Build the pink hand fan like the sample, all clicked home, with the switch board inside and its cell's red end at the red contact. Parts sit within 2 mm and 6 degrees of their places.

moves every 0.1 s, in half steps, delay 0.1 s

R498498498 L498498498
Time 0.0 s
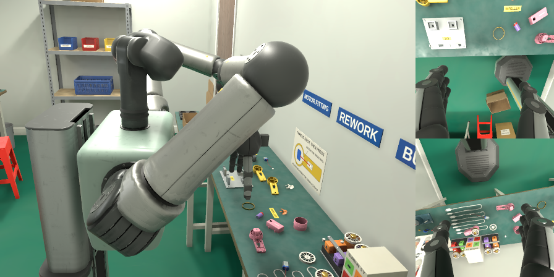C521 R530604452499600499496501600126t500425645i523574647m500574647r477574647e528519377 L523618553500600500504500400126t500576645i523426647m500426647r477426647e449525555

Ri500503499r500503499
Ri500511495r500511495
Ri500517491r500517491
Ri500519489r500519489
Ri500516489r500516489
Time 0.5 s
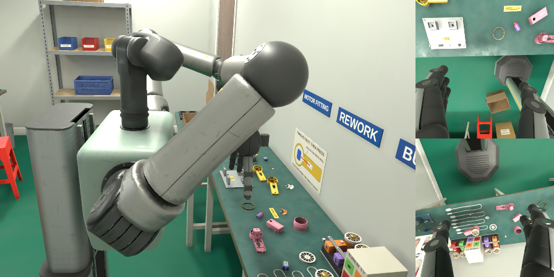C521 R530604452499600499496501600126t500425645i523586641m500574647r477586641e527519377 L523618553500600500504500400126t500576645i523426647m500426647r477426647e449525555

Ri500512491r500512491
Ri500508493r500508493
Ri500505496r500505496
hold
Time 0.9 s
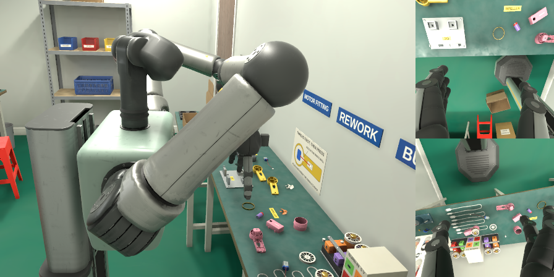C521 R530604452499600499496501600126t500424645i523601630m500574647r477601630e527519377 L523618553500600500504500400126t500576645i523426647m500426647r477426647e449525555

R496496498 L498494498
R496484498e500486502 L498482498e502486500
R498470498e502470502 L496468498e502470502
R498458498e502460502 L496456498e502458500
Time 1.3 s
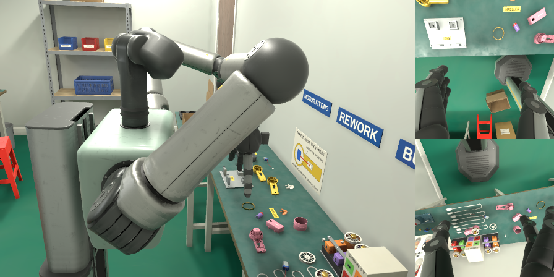C521 R530602452499600499496501600126t500424645i523603629m500574647r477603629e527518377 L523616553500600500504500400126t500576645i523426647m500426647r477426647e449523555

R496450496e498456502 L498448498e502456498
R498448498e496456502 L498448498e502456498
R498456498e500458502 L498456498e502460500
R498458498e500458502 L498456498e502458500
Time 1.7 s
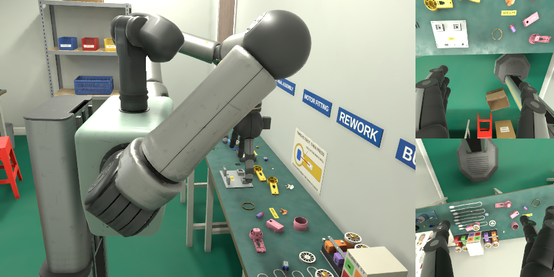C521 R530591452499600499496500600126t500424645i523603629m500574647r477603629e527508377 L523605553500600500504500400126t500576645i523426647m500426647r477426647e449514554

R498458498e500458502 L498458498e504458500
R496458498e500460502 L498458498e504460500
R496460498e502462502 L498460498e504462502
R498460498e502462502 L498458498e502460500
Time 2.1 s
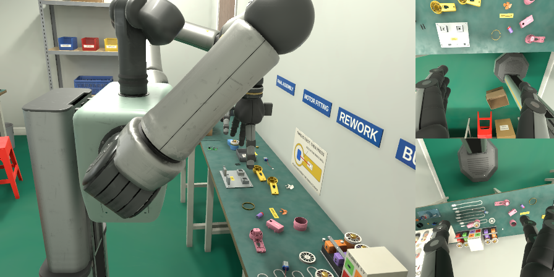C521 R530582452499600499496501600126t500424645i523603629m500574647r477603629e527499377 L523596553500600500504500400126t500576645i523426647m500426647r477426647e449505554

R498462498e502462502 L496460496e502462500
R498464496e502462502 L498462498e504462502
R496470496e506464503 L498470498e505464507
R496484498e506480503 L498484498e505480507
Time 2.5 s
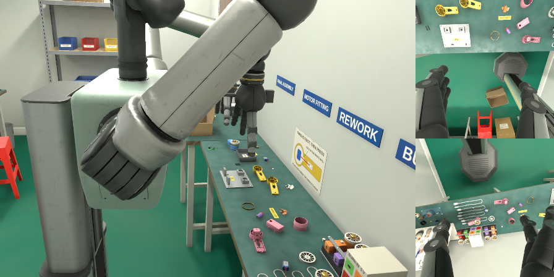C521 R530574452499600499496501600126t500424645i523603629m500574647r477603629e527491377 L523588553500600500504500400126t500576645i523426647m500426647r477426647e449496554

hold
hold
hold
hold
B500501500
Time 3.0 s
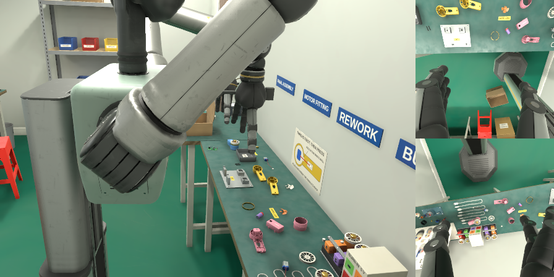C521 R530573452499600499496501600126t500424645i523603629m500574647r477603629e527488377 L523587553500600500504500400126t500576645i523426647m500426647r477426647e449494555

B500506502
B500515506
B500525510
B501533513
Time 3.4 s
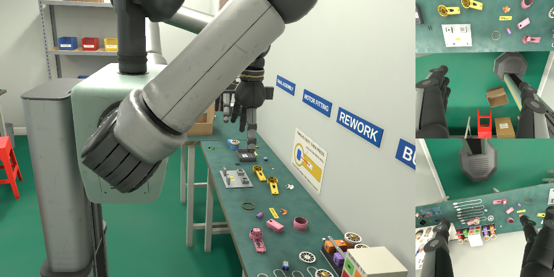C521 R530573454499600500495500600126t500424645i523603629m500574647r477603629e528488381 L522586555500600501505501400126t500576645i523426647m500426647r477426647e448493558

B501540516
B500546518
B500551520
B500555521
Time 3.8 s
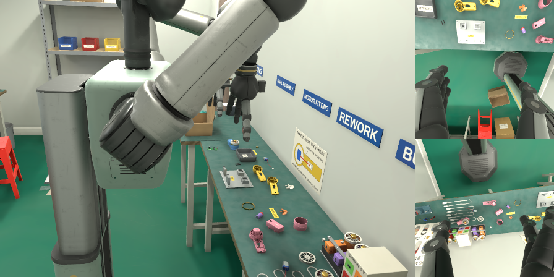C521 R528573477499600499490501600126t500424645i523603629m500574647r477603629e530488401 L516587577500600500510500400126t500576645i523426647m500426647r477426647e442494575

B500557522
B500557523
B500556523
B500554521
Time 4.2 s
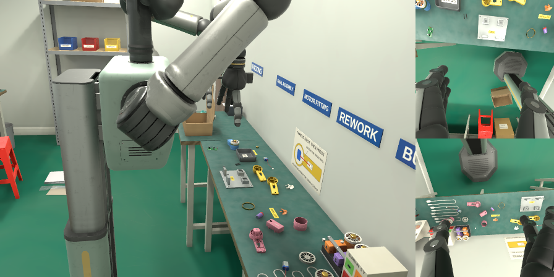C521 R523573507499600499484501599126t500424645i523603629m500574647r477603629e530488432 L504587606500600500516500401126t500576645i523426647m500426647r477426647e431494599

B500550519
B500543517
B500537515
B500529511
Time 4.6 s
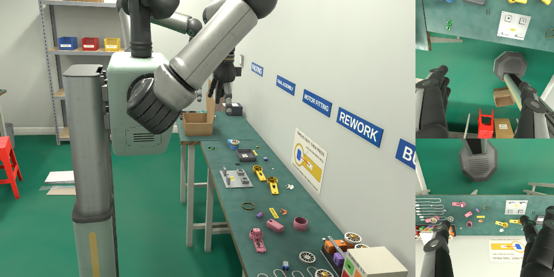C521 R518573534499600499478501597126t500424645i523603629m500574647r477603629e529488458 L492587632500600500522500403126t500576645i523426647m500426647r477426647e420493620

B500521508
B501511505
B501505504
B503507507
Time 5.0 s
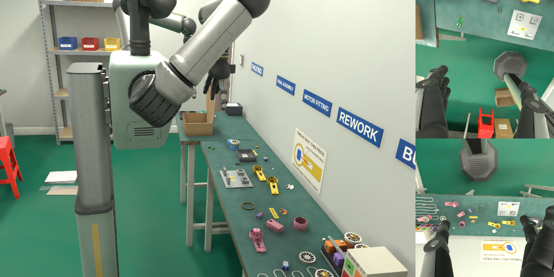C521 R514573545499600499475501597126t500424645i523603629m500574647r477603629e528488470 L487587642500600500525500403126t500576645i523426647m500426647r477426647e414493628

L498498496 B507516515
B512526525
B515535534
B518543542
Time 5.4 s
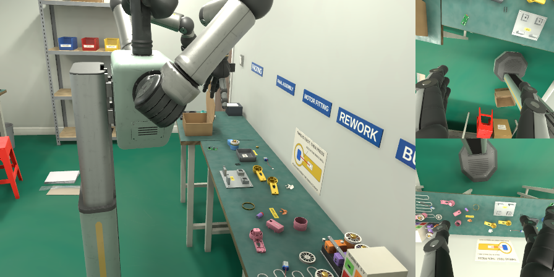C521 R515573552499600500471500596126t500424645i523603629m500574647r477603629e531488481 L482586648500600501529501404126t500576645i523426647m500426647r477426647e411493634

B520549547
B521554552
B522555554
B522556556
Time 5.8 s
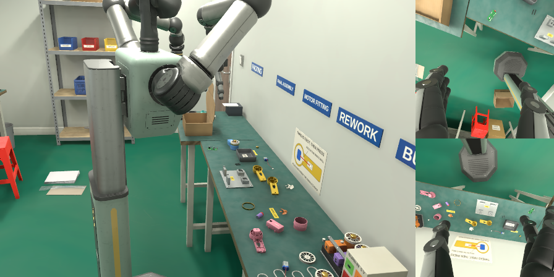C521 R510573588499600499458501591126t500424645i523603629m500574647r477603629e536488517 L464587678500600500542500409126t500576645i523426647m500426647r477426647e395494651

B523558557
B522557554
B522554552
B519548547
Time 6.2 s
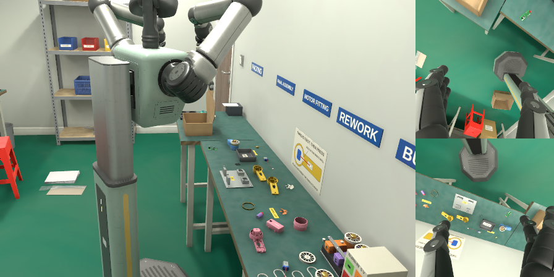C521 R498573625500600499443501582126t500424645i523603629m500574647r477603629e536488561 L437587707500600501557500418126t500576645i523426647m500426647r477426647e374494669

B517543543
B514535534
B511526527
B508518519
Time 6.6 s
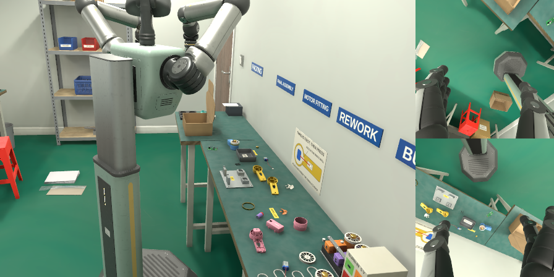C521 R484573653500600498433501574126t500424645i523603629m500574647r477603629e531488593 L413587726500600500568500426126t500576645i523426647m500426647r477426647e356493679

B504509509
hold
hold
hold
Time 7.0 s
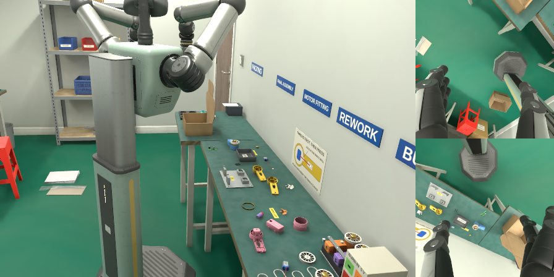C521 R480573660500600499430501571126t500424645i523603629m500574647r477603629e529488601 L407587730500600500570500429126t500576645i523426647m500426647r477426647e351493681

hold
hold
hold
hold
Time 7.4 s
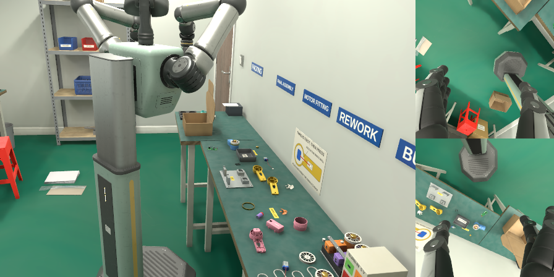C521 R480573659500600499430501571126t500424645i523603629m500574647r477603629e529488602 L407587729500600500570500429126t500576645i523426647m500426647r477426647e351494682

hold
hold
R500496496t500504500m500496500 L500498496
R500492498t500507500m500493500
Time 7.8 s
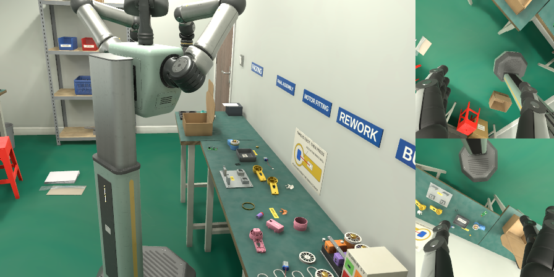C521 R480573659500600499430501571126t500424645i523603629m500574647r477603629e529488602 L407587729500600500570500429126t500576645i523426647m500426647r477426647e351493682

R502488500500496500500t500510500m500491500
R506486503500488500500t500510500m500490500
R515502508500476500500t500509500m500490500
R527522515502462500500t500508499m500489499
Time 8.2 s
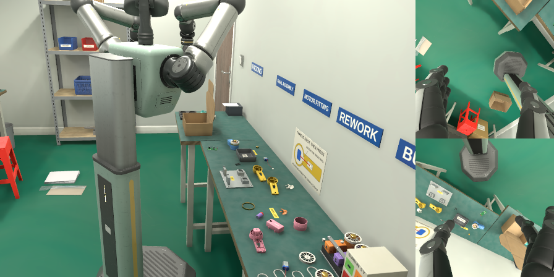C521 R481571660500600499427501568111t500434645i523603629m500563647r477603629e528487601 L407587730500600500570500429126t500576645i523426647m500426647r477426647e351494682

R534536524502450500500t500506499m500489499
R540544526502444500500t500506500m500489500
R541550528502440500500t500507500m500490500e505512515
R541552528502440500500t500508500m500489500
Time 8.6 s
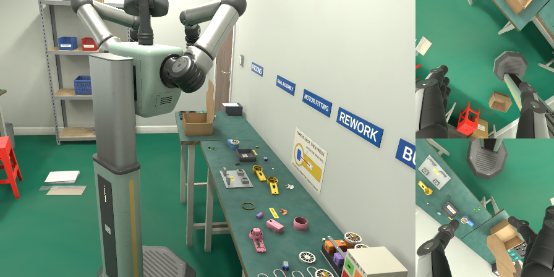C521 R487578665499600499408500539090t500442645i523603629m500550646r477603629e530490603 L407587730500600500570500429126t500576645i523426647m500426647r477426647e351494682

R539552528502440500500t500509500m500489500
R539554528500440500500t500509500m500488500
R541558528500438500500t500509500m500495500
R541560528502440500500t500509500m500495500
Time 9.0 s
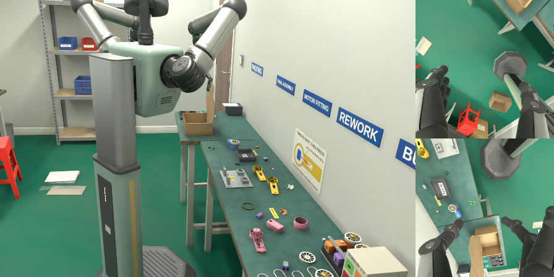C521 R496590673498600499400498494068t500451645i523603629m500537646r477603629e530493608 L407587730500600500570500429126t500576645i523426647m500426647r477426647e351493682

R540560526502442502500t500508499m500496500e495522528
R540564526500440502500t500509499
R538564526500442500500t500502500m500499500
R538568526500442500500t500509499i500498502m500485497r500498502
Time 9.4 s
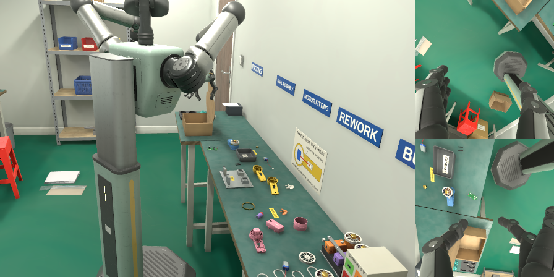C521 R505604679497600498413496451054t500461645i523603629m500532647r477603629e530498614 L407587730500600500570500429126t500576645i523426647m500426647r477426647e351494682

R538572526500444500500t500501500i500500501m500499500r500500501
R536576526502446500500t500504500
R536580524502448500500t500503500e512568541
R534582524500450500500e522586538
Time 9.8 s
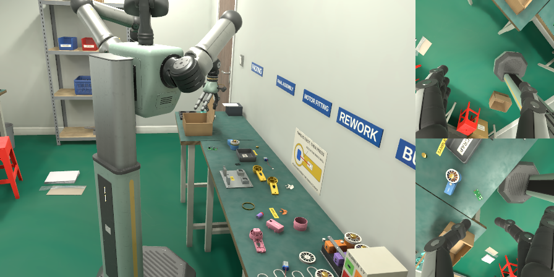C521 R513621686497600496442495419045t500465645i523602630m500527646r477602630e528507623 L407587730500600500570500429126t500576645i523426647m500426647r477426647e351494682

R530590519500454500500i500501499m500502500r500501499e520594536
R526592517500460498500e515598534
R521588512500468498500e511596527
R513578507500478500500i500502498r500502498e504582521
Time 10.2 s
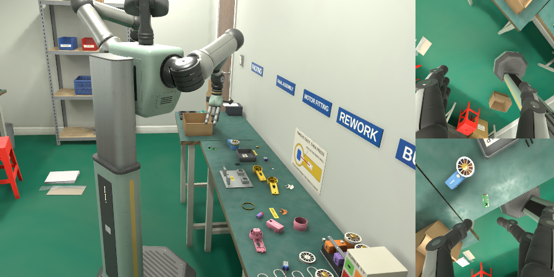C521 R520641691498600495473495404046t500467645i523601631m500531646r477601630e533527630 L407587730500600500570500429126t500576645i523426647m500426647r477426647e351493682

R508562503500488500500e503570514
R504542500502494498500e505552507
R502524496e506534501
R500510496e500522502
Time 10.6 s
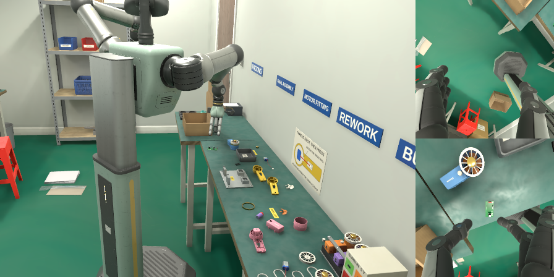C521 R522655693499600495484495401046t500467645i523601631m500531646r477601631e534542633 L407587730500600501570500429126t500576645i523426647m500426647r477426647e351493682

hold
R498498498
hold
hold
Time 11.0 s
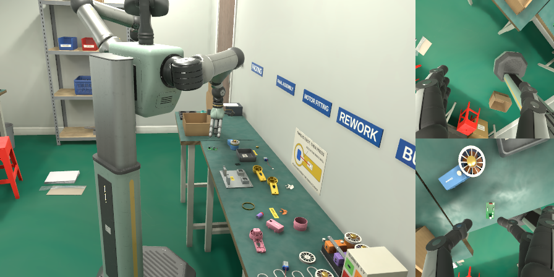C521 R522656693499600495484495401046t500467645i523601631m500531646r477601631e535544633 L407587730500600500570500429126t500576645i523426647m500426647r477426647e351493682

hold
hold
hold
R501496494
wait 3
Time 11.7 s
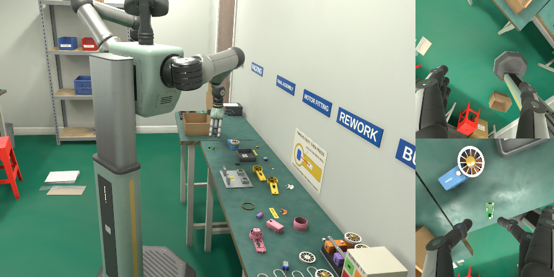C521 R522656693499600495484495401046t500467645i523601631m500531646r477601631e535544632 L407587730500600500570500429126t500576645i523426647m500426647r477426647e351493682

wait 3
R498500496
R497502494500502500500
R493510487500506500500
R492520481500508500500
R490528479500508500500
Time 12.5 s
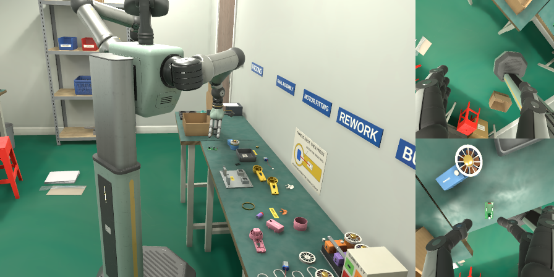C521 R521657692499600495482495402046t500467645i523601631m500531646r477601631e536545632 L407587730500600500570500429126t500576645i523426647m500426647r477426647e351493682

R488534479500508500500
R490534483500506500500
R495528489
R498518496500502500500
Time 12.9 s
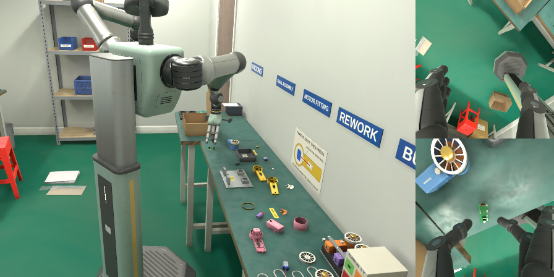C521 R519665688499600495477495403046t500467645i523601631m500531646r477601631e537550632 L407587730500600500570500429126t500576645i523426647m500426647r477426647e351493682

R500508496
hold
hold
R500498498
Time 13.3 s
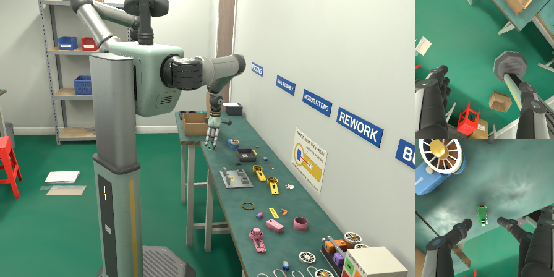C521 R519667688499600495476495403046t500467645i523601631m500531646r477601631e537552632 L407587730500600500570500429126t500576645i523426647m500426647r477426647e351493682

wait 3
R498500498t500503500i500502498m500497500r500502498
R500502498t500504500m500495500
R500510498t500504500
R500518498500498500500t500504500i500502498m500495500r500502498e495524506
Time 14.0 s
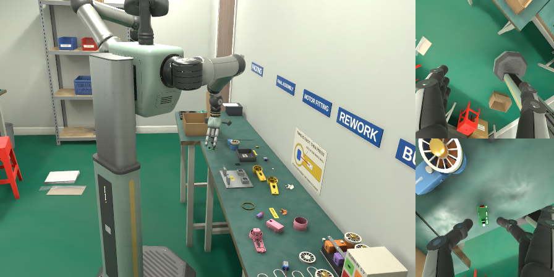C521 R519668688499600495476495403042t500469645i523601631m500529646r477601631e537552632 L407587730500600500570500429126t500576645i523426647m500426647r477426647e351493682

R500526498t500501500m500499500e496536502
R500528498t500509498i500501499m500486496r500501499e494534503
R500526498t500501500i500503498m500499500r500502498
R500522498t500503500m500496500
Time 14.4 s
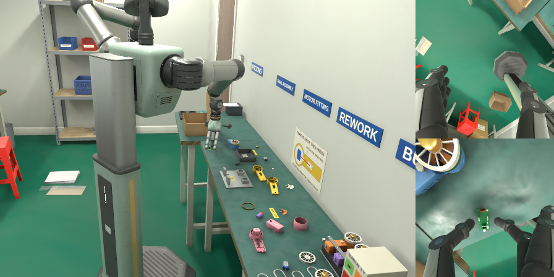C521 R519673688499600495477494403032t500473644i523600632m500523646r477600632e536558632 L407587730500600500570500429126t500576645i523426647m500426647r477426647e351493681

R498512498t500499501m500505502r500504496
R498504498
R498502496
Rr500503498
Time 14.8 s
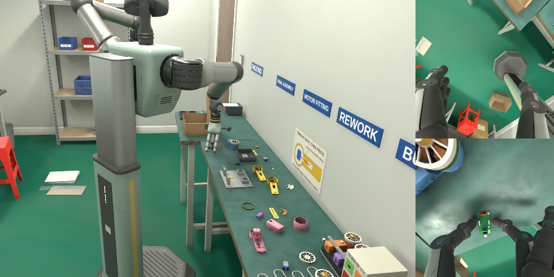C521 R519676688499600495477495403029t500476644i523602629m500523646r477600632e535560633 L407587730500600500570500429126t500576645i523426647m500426647r477426647e351493682

Rt500498501
Rr500503497
Rt500500501m500498500
R498500496t500503501m500495500r500501499
